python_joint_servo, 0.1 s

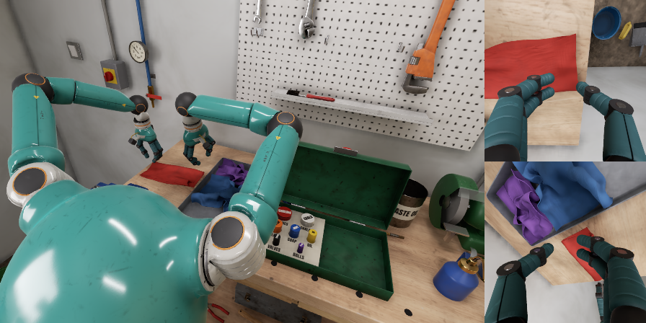R joints 127 39 -77 100 93 -91 -58, 478 27 160, 31 -2 -95, -79 55 -27, 33, tips 0 -26 146, 12 25 147, -12 24 147. L joints 139 75 -126 99 -65 63 119, 526 287 70, 7 -3 -100, 15 99 -1, 31, tips 0 25 145, 12 -24 147, -12 -24 147. Torso joints 426. Base. Camera -239 -321 665, 81 22 -55, 29 -95 5
right.servo_j([2.223, 0.679, -1.340, 1.737, 1.617, -1.583, -1.006])
right.gripper.move(0.033)
right.move_thumb(0.000, -0.026, 0.146)
right.move_index(0.012, 0.025, 0.147)
right.move_middle(-0.012, 0.024, 0.147)
left.servo_j([2.424, 1.310, -2.192, 1.732, -1.134, 1.103, 2.080])
left.gripper.move(0.031)
left.move_thumb(0.000, 0.025, 0.145)
left.move_index(0.012, -0.024, 0.147)
left.move_middle(-0.012, -0.024, 0.147)
torso.move(0.426)
base.move(0.000, 0.000, 0.000)

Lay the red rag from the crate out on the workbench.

right.servo_j([2.221, 0.678, -1.341, 1.736, 1.616, -1.581, -1.006])
right.move_thumb(0.000, -0.025, 0.146)
right.move_index(0.012, 0.024, 0.147)
left.servo_j([2.354, 1.264, -2.150, 1.707, -1.152, 1.151, 2.105])
left.gripper.move(0.030)
left.move_index(0.012, -0.023, 0.147)
